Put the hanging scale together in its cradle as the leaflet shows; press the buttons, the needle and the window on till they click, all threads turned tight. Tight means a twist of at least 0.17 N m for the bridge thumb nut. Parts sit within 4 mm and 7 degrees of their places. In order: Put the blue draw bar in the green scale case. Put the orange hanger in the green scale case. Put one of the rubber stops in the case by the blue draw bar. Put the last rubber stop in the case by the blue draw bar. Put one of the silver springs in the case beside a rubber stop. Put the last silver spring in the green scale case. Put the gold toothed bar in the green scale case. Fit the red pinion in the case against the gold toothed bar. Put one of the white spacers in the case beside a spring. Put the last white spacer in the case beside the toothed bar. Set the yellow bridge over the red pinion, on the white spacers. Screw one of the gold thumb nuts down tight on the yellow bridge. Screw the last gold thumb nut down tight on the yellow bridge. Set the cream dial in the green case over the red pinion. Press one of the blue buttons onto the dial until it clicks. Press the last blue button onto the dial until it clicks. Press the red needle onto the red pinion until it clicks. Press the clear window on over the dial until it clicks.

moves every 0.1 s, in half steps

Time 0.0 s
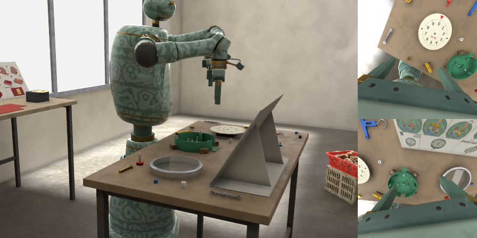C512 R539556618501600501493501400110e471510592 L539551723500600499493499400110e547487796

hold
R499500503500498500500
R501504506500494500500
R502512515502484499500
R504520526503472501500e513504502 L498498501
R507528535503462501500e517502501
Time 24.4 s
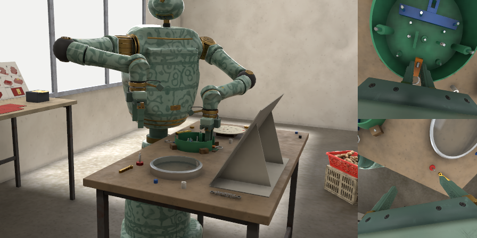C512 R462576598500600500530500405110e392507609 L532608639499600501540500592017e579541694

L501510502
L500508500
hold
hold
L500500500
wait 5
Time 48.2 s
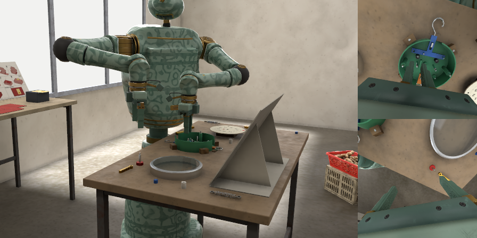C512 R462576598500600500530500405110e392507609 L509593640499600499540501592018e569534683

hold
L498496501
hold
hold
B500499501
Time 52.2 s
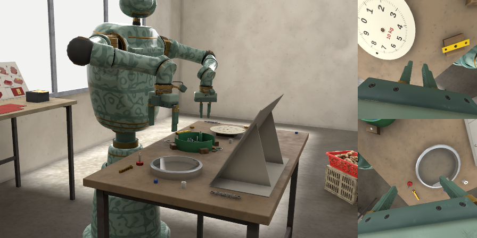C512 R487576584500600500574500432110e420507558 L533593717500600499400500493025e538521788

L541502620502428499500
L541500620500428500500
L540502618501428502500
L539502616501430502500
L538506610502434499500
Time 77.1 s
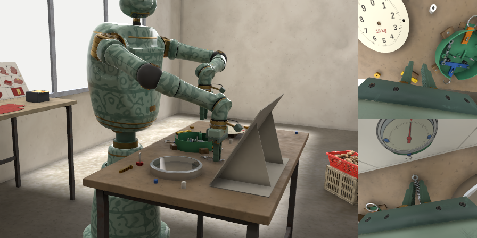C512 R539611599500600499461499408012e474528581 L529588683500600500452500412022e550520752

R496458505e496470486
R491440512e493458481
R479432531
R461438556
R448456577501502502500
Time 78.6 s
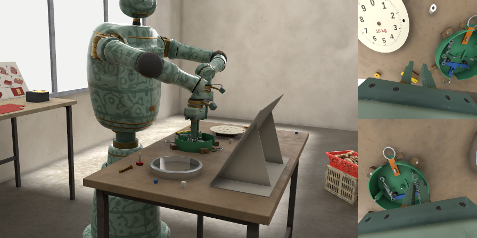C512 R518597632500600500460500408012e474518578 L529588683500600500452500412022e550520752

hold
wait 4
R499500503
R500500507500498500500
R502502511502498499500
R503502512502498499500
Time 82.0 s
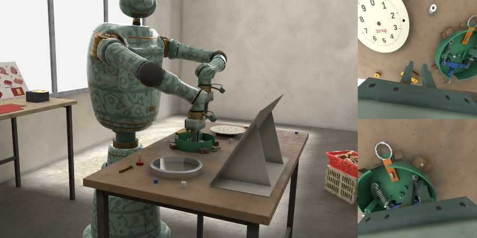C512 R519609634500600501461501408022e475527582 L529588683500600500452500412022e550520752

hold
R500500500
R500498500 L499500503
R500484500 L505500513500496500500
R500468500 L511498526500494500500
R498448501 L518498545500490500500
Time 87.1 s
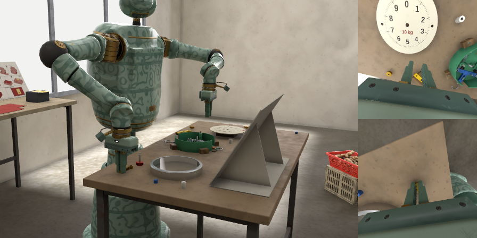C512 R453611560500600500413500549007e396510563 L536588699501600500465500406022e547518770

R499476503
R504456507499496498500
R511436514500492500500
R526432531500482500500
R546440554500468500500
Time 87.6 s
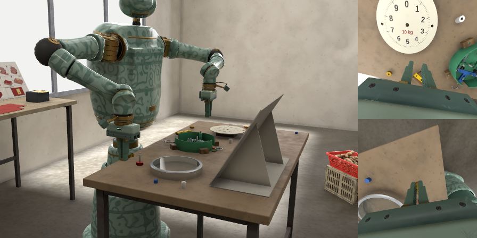C512 R455599563500600500410500543007e391508565 L536588699501600500465500406022e547518770

R563458574500456500500
R574480589500448500500
R580494595500444500500e604510471
R581498596500442500500
R581498594500442500500
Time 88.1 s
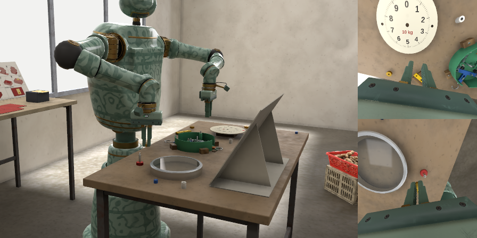C512 R475593586500600499400500497007e413510559 L536588699501600500465500406022e547518770

R579500597502444499500
R580498595502444499500
R580498595502444499500e633506521
R581500596502444499500
R582500595502444499500
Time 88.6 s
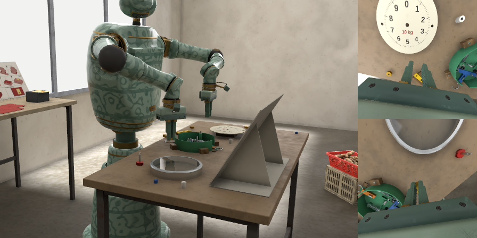C512 R496593612500600500415500447007e448513563 L536588699501600500465500406022e547518770

R580500595502444499500
R579498593502446499500
R571500584502450499500
R563504574502456499500
R549512559502466499500
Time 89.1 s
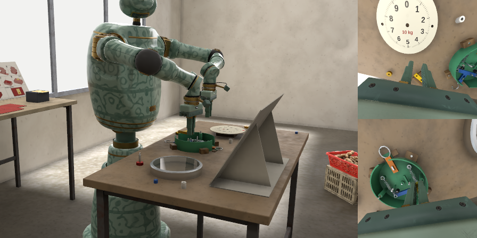C512 R514594633500600500446500416007e475516578 L536588699501600500465500406022e547518770

R536520544502474499500
R523524526501484497500
R511522510
R504514502500498500500
R500506500
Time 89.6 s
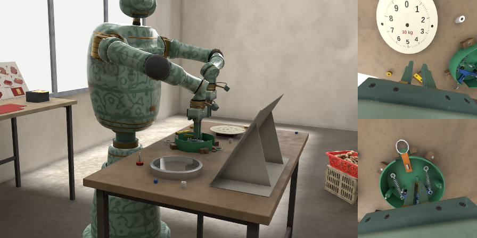C512 R521599642501600501461501408007e480521585 L536588699501600500465500406022e547518770

hold
hold
hold
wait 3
R498500501
R497504499498500501500
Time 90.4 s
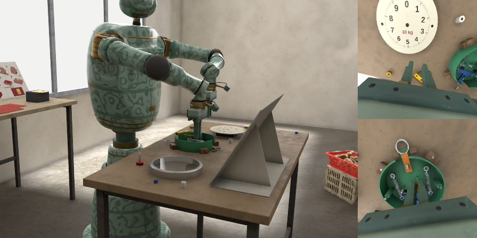C512 R521600642500600501461501408007e480521585 L536588699501600500465500406022e547518770

R496508500
R498510501
R500510500
R500510500
R500510500
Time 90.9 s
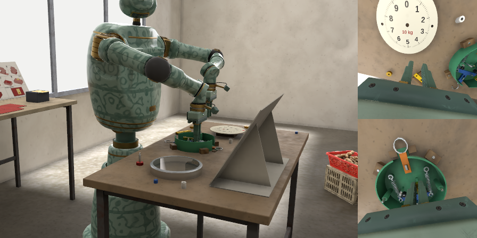C512 R521603642500600500461500408007e481523586 L536588699501600500465500406022e547518770

R498510501
R498508501
R500508500
R500510500
R498510501
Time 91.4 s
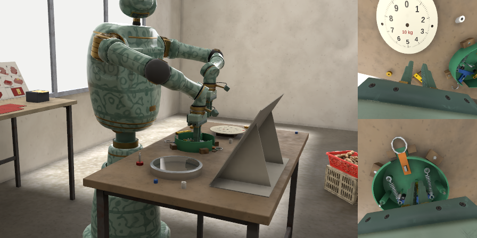C512 R521606642500600500461500408007e481524586 L536588699501600500465500406022e547518770

R498508501
R500508500
R500510500
R498510501
R498508501
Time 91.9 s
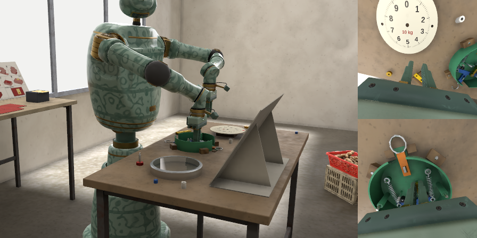C512 R521608642500600500461500408007e480526587 L536588699501600500465500406022e547518770

hold
hold
R500500500
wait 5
R500500500500500500510
hold
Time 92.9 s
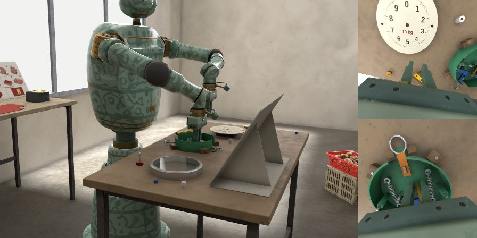C512 R521608642500600500461500408017e480526587 L536588699501600500465500406022e547518770

hold
hold
R498490501
R498476501
R499460498
R497444499
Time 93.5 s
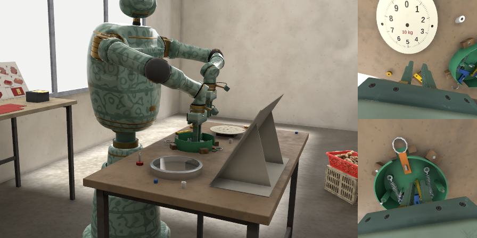C512 R521602642500600500461500408017e481523586 L536588699501600500465500406022e547518770

R490442492500496500500
R478456478500490500500
R460474461500482500500
R445488442500476500500
R431496427500470500500
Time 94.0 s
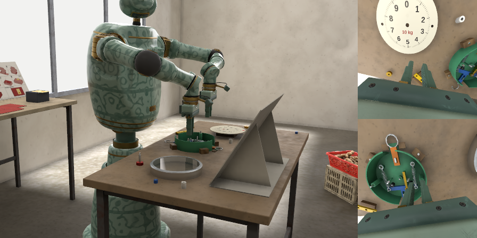C512 R511594632501600500475501403017e473517576 L536588699500600500465500406022e547518770

R421500419499466503500
R416500413499462503500
R416500413501462502500
R416500413500462500500
R416502413498462501500
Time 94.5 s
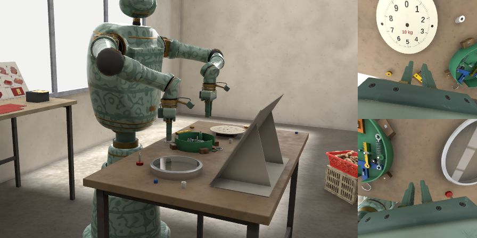C512 R490594609501600500509500400017e443515561 L536588699500600500465500406022e547518770

R417502415499464503500
R420500417501466502500
R428502426500468500500
R436504436498472501500
R448510447498476501500
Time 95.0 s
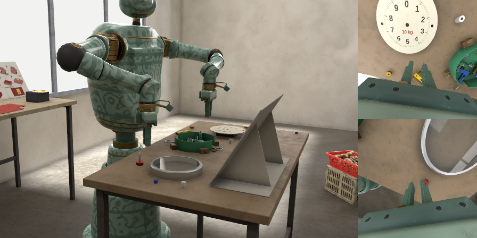C512 R472594590501600500535500406017e411512559 L536588699501600500465500406022e547518770

R462514460500482500500
R475518473500488500500
R487518487
R497512495
R500506500498500501500
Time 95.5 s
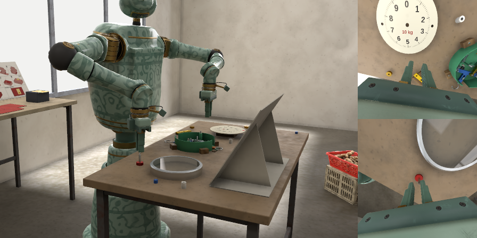C512 R466599584501600500544500410017e404511561 L536588699501600500465500406022e547518770

hold
hold
hold
hold
R501514497500500500521
R500532493
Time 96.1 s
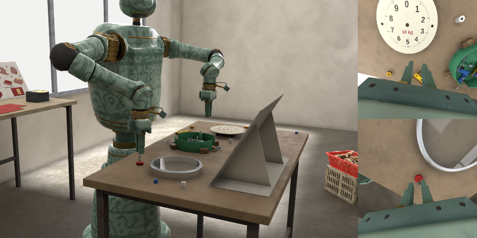C512 R466600584500600500544499410019e405512561 L536588699501600500465500406022e547518770

R500546493
R500550496
R499540498
R500524500
R498510501
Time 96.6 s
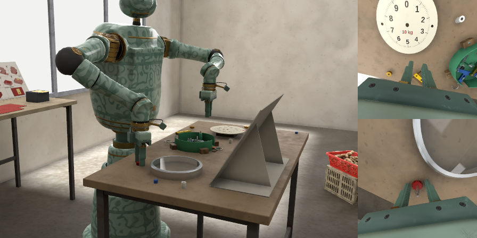C512 R466611582500600500544500410038e410515560 L536588699501600500465500406022e547518770

hold
hold
R500500500
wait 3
R500498500500500500482
hold
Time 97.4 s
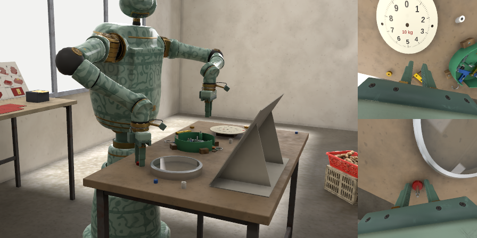C512 R466611583500600500544500410025e410515560 L536588699501600500465500406022e547518770

hold
hold
R500490500
R499474503500500500492
R505454509500498500500
R513434518500494500500
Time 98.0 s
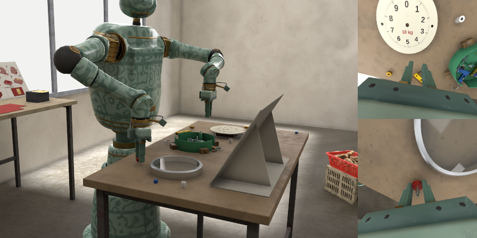C512 R467606583501600500544499410025e408514560 L536588699501600500465500406022e547518770

R530430538501488502500
R551442563500480500500e559494490
R569462585500474500500e603502490
R580482595500470500500e631510497
R581496601500468500500
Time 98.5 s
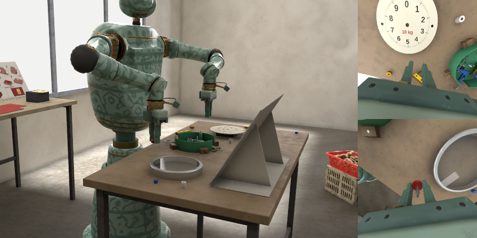C512 R481593601500600500561500421025e427513559 L536588699501600500465500406022e547518770

R584500601502468499500
R583498604502468499500
R583498604502468499500
R583500600501468497500
R583500600501468497500
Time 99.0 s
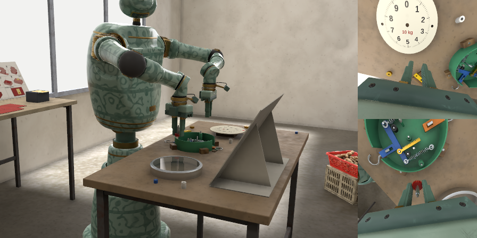C512 R503593628500600500581500442025e463517570 L536588699501600500465500406022e547518770

R574506593502470499500
R564516580502474499500
R549530559503480498500
R531542537501488497500
R516542519501494497500
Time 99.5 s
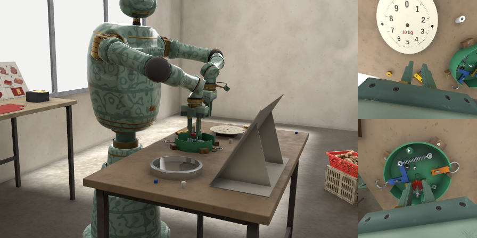C512 R517598646500600501591500459025e481524587 L536588699501600500465500406022e547518770

R506532506
R501518497
R499508498
R499502498
hold
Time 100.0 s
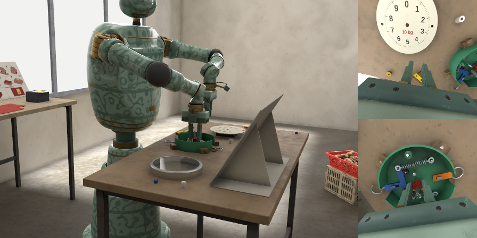C512 R519604648501600501592499461025e481527588 L536588699501600500465500406022e547518770

hold
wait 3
R500500500
R499504503501500502500
R499508503
R498510501
